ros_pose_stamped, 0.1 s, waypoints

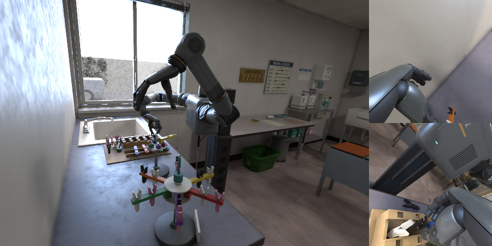R 379 -32 93, -3 29 -96, -92 37 14, 22, tips 17 28 123, 25 66 125, 6 66 125, -13 40 67. L 441 606 415, 0 0 -100, -100 0 0, 96, tips 17 13 122, 29 -106 123, 6 -107 125, -18 -107 121. Base. Camera 503 1210 535, -25 -93 -28, -97 25 6
right_pose: {position: {x: 0.3788, y: -0.0322, z: 0.0935}, orientation: {x: -0.546, y: 0.824, z: 0.132, w: 0.068}}
right_gripper: {position: 0.0220}
right_thumb: {thumb_x: 0.0167, thumb_y: 0.0276, thumb_z: 0.1231}
right_index: {index_x: 0.0252, index_y: 0.0659, index_z: 0.1251}
right_middle: {middle_x: 0.0056, middle_y: 0.0663, middle_z: 0.1246}
right_ring: {ring_x: -0.0131, ring_y: 0.0404, ring_z: 0.0669}
left_pose: {position: {x: 0.4406, y: 0.6058, z: 0.4146}, orientation: {x: 0.707, y: -0.707, z: 0.000, w: 0.000}}
left_gripper: {position: 0.0960}
left_thumb: {thumb_x: 0.0169, thumb_y: 0.0126, thumb_z: 0.1220}
left_index: {index_x: 0.0291, index_y: -0.1060, index_z: 0.1235}
left_middle: {middle_x: 0.0056, middle_y: -0.1069, middle_z: 0.1246}
left_ring: {ring_x: -0.0180, ring_y: -0.1070, ring_z: 0.1210}
base: {forward: 0.0000, left: 0.0000, turn_left: 0.000}

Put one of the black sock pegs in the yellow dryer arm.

right_pose: {position: {x: 0.3760, y: -0.0307, z: 0.0721}, orientation: {x: -0.547, y: 0.824, z: 0.131, w: 0.069}}
right_gripper: {position: 0.0216}
right_thumb: {thumb_x: 0.0168, thumb_y: 0.0272, thumb_z: 0.1232}
right_index: {index_x: 0.0253, index_y: 0.0661, index_z: 0.1252}
right_middle: {middle_x: 0.0056, middle_y: 0.0666, middle_z: 0.1245}
right_ring: {ring_x: -0.0131, ring_y: 0.0404, ring_z: 0.0673}
left_pose: {position: {x: 0.4410, y: 0.6052, z: 0.4142}, orientation: {x: 0.707, y: -0.707, z: 0.000, w: 0.000}}
